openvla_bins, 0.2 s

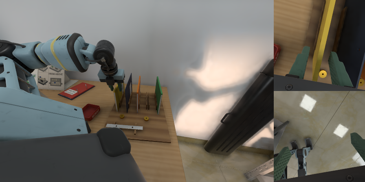R 475 305 -63, 0 84 54, 56 45 -70, 110. L -113 -13 502, 2 61 79, 100 5 -7, 36. Base. Head 56 33. Camera 409, 0 -84 -54

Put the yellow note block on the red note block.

128 128 128 128 128 128 255 128 128 128 128 128 127 83 128 128 128 128 128
